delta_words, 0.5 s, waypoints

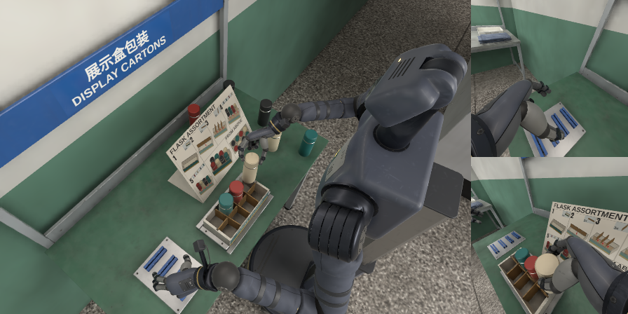R 102 975 606, -15 74 -65, -97 0 22, 50, tips 15 14 125, 23 78 125, 6 79 125, -10 41 57, -22 42 51. L -155 972 212, -37 77 53, 82 0 58, 86, tips 15 3 124, 24 -97 126, 7 -97 125, -10 -40 66, -22 -39 60. Base. Camera 2024, 3 85 53, 100 -4 0

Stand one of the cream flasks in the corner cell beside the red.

R left 10 down 5 near 18 ccw 1 close 15t501520497i499489499m500489498r500502499l500500500 L right 0 close 1t500500500i500500500m500500500r500500500l500500500 B500500500
